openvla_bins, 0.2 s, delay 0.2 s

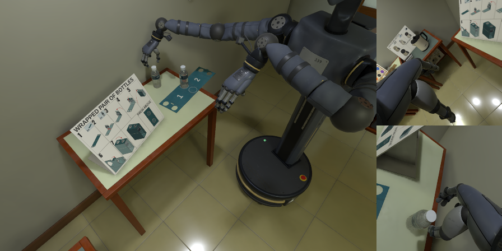R -213 -373 1343, 5 62 78, -83 46 -32, 54, tips 15 12 124, 23 81 125, 6 81 125, -10 40 66, -21 39 60. L 158 -96 838, 5 63 78, 86 -42 29, 96, tips 15 12 123, 21 -106 124, 4 -106 125, -13 -107 122, -28 -104 102. Base. Camera 981, -5 -63 -78

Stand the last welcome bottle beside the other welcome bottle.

128 134 136 128 128 128 116 128 129 128 128 127 128 128 128 128 128 128 128 128 128 128 128 128 128 128 128 128 255 128 128 128 128 128 128 128 128 128 128 128 128 128 128 128 128 128 128
